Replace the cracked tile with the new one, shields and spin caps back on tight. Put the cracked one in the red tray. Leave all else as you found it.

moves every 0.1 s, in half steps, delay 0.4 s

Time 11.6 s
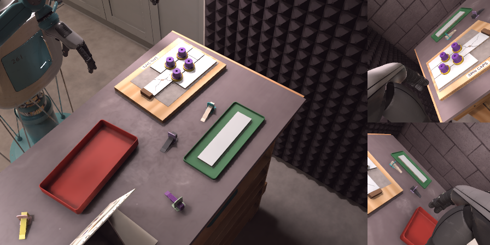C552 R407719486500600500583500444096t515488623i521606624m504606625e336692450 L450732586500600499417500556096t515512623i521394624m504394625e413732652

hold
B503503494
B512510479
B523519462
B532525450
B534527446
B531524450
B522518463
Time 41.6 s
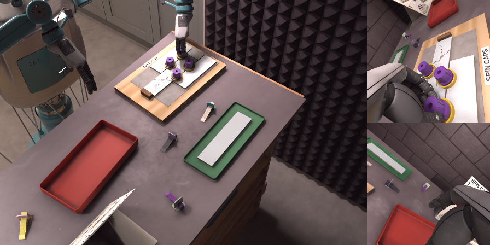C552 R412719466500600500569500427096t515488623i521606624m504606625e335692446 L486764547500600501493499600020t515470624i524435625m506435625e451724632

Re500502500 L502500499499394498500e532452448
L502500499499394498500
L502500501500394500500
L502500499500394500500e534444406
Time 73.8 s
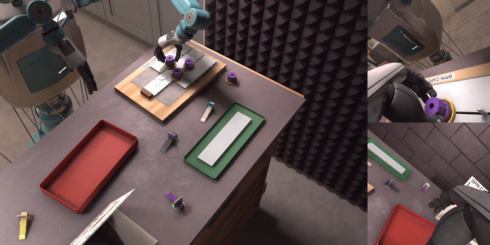C552 R412719466500600500569500427096t515488623i521606624m504606625e335692446 L475764534500600499598500482032t515477625i524430625m507430626e464713588

hold
hold
Lt500494500i500505500m500506500
L500500500t500493500
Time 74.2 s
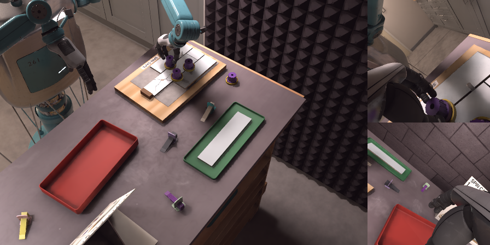C552 R412719466500600500569500427096t515488623i521606624m504606625e335691447 L475764534500600500576500435032t515477625i524430625m507430626e463710577

Lt500493500i499506500m500506500
Lt501493498i499502499m500502498
Lt501485495i499506498m499506496
Lt502480493i499508497m499508496
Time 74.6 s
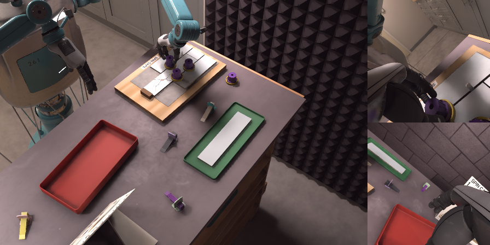C552 R412719466500600500569500427096t515488623i521606624m504606625e335692446 L475764534500600500576500435025t515474625i524434626m507434626e463710577

L500500500500490500500t502479493i499509497m499509496
L498500501500462500500t502475491i498511496m500511495
L498498501500434500500t502476492i498510497m500511496e503500530
L498498501500412500500t502478493m500510497
L498498501500400500500t502481494i499507498m500508497
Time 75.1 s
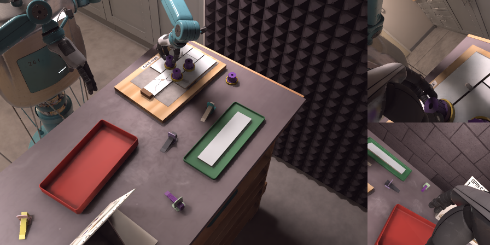C552 R412719466500600500569500427096t515488623i521606624m504606625e335692446 L475764534500600500576500435022t515472624i524435625m506435625e463710577

L498498501498396501500t502483495i499506498e500502584
L500500500498394501500t502484495m499507497
L500500500500394500500t502482494i499507498m499508497
L500498500500396500500
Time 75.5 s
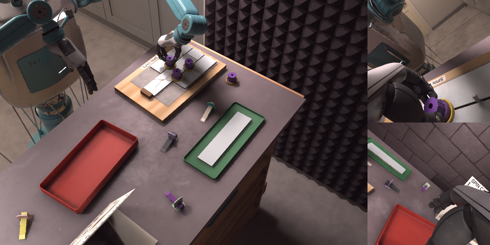C552 R412719466500600500569500427096t515488623i521606624m504606625e335692446 L475764534500600501596500473021t515471624i524436625m506435625e463711583

Re500500500 L500500500500396500500t503479493i498509497m500510496e473512596
L500500500500394500500t503476492i498511497m500512496
L500500500500396500500
L502500499498400499500
